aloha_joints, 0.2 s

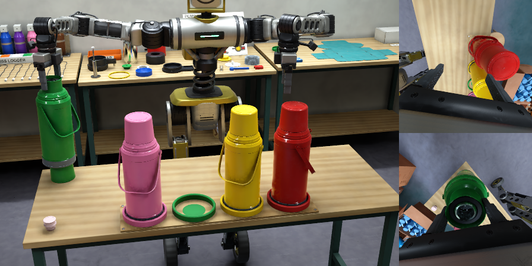R joints 69 108 -59 90 -83 100 103, 251 -606 389, 2 -1 -100, -88 48 -2, 74. L joints 105 40 -90 87 -79 100 -55, 488 204 410, 1 0 -100, 97 -22 1, 97. Torso joints 468. Base. Camera 2063 -330 973, -90 13 -41, 15 99 -1
[1.830, 0.696, -1.567, 1.515, -1.386, 1.746, -0.961, 0.88, 1.207, 1.889, -1.033, 1.565, -1.457, 1.738, 1.793, 0.67, 0.468, 0.000, 0.000, 0.000]

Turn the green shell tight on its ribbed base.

[1.832, 0.701, -1.566, 1.518, -1.384, 1.747, -0.963, 0.88, 1.205, 1.893, -1.017, 1.572, -1.457, 1.749, 1.665, 0.58, 0.467, 0.000, 0.000, 0.000]
